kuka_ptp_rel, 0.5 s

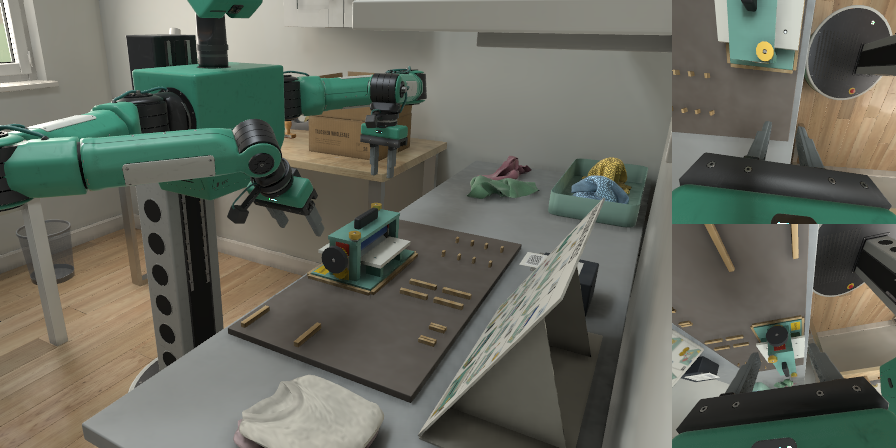R joints 92 73 -89 123 -63 66 -45, 463 -235 188, -1 58 -81, -100 -1 1, 71. L joints 93 52 -84 131 98 -95 -16, 422 196 185, -1 0 -100, -100 8 1, 36. Torso joints 559. Base. Camera 998 -1008 546, -48 80 -36, 86 51 1

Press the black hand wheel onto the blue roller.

END
